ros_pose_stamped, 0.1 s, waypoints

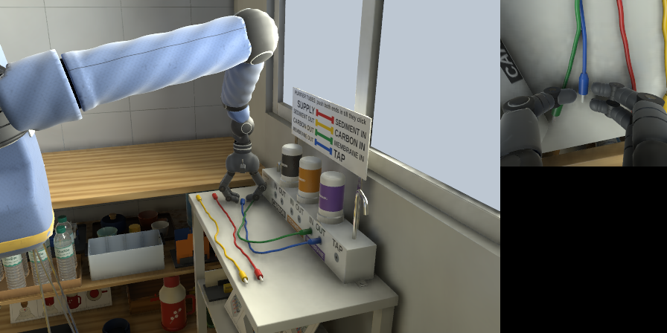R 781 101 7, 0 0 -100, -86 51 0, 21, tips 0 -23 159, 15 21 160, -15 21 160. Base. Camera 111 -1188 641, 45 83 -33, 88 -48 0
pose: {position: {x: 0.7805, y: 0.1014, z: 0.0073}, orientation: {x: 0.496, y: -0.869, z: -0.001, w: 0.001}}
gripper: {position: 0.0208}
thumb: {thumb_x: 0.0000, thumb_y: -0.0226, thumb_z: 0.1587}
index: {index_x: 0.0152, index_y: 0.0206, index_z: 0.1600}
middle: {middle_x: -0.0152, middle_y: 0.0209, middle_z: 0.1603}
base: {forward: 0.0000, left: 0.0000, turn_left: 0.000}

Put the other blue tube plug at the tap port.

pose: {position: {x: 0.7706, y: 0.0844, z: 0.0063}, orientation: {x: 0.489, y: -0.872, z: -0.001, w: 0.001}}
gripper: {position: 0.0204}
index: {index_x: 0.0152, index_y: 0.0204, index_z: 0.1599}
middle: {middle_x: -0.0152, middle_y: 0.0210, middle_z: 0.1604}
base: {forward: -0.0003, left: 0.0006, turn_left: 0.000}
